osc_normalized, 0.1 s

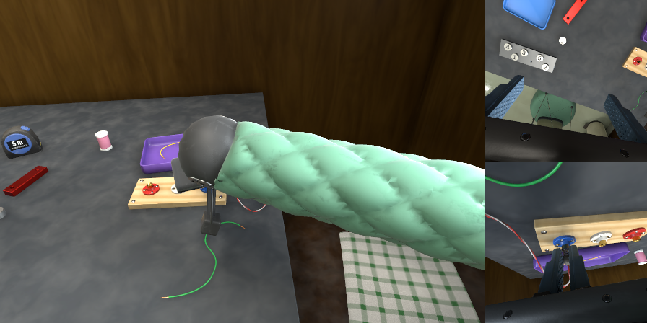R 781 -348 41, 70 7 -71, -10 100 0, 10. L 779 23 308, 0 0 -100, 0 -100 0, 110. Camera 310 -350 394, 82 -11 -56, -17 -98 -5

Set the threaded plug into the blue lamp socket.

[0.003, 0.010, -0.002, 0.000, 0.000, -0.143, 1.00, -0.001, 0.005, 0.001, 0.000, 0.000, 0.000, -1.00]
